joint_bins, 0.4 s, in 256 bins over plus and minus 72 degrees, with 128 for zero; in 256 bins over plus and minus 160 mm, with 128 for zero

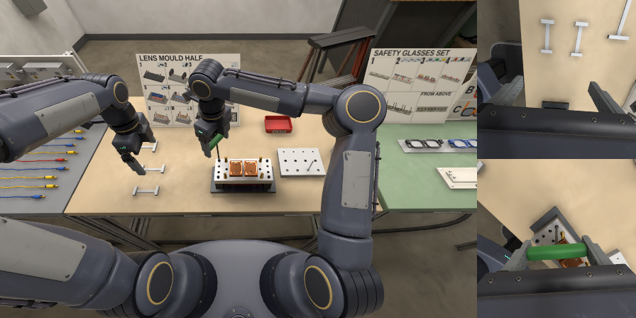R joints -7 57 63 79 -57 93 -164, 434 70 183, -1 0 -100, 84 -54 -1, 83. L joints 0 6 -1 106 -21 69 -82, 388 279 187, 0 0 -100, 100 0 0, 110. Torso joints 514. Base. Head 0 55. Camera 45 1 657, 57 0 -82, 0 -100 0

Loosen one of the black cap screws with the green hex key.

127 126 126 127 130 128 139 162 128 128 128 128 128 128 128 255 128 128 128 128 128 128
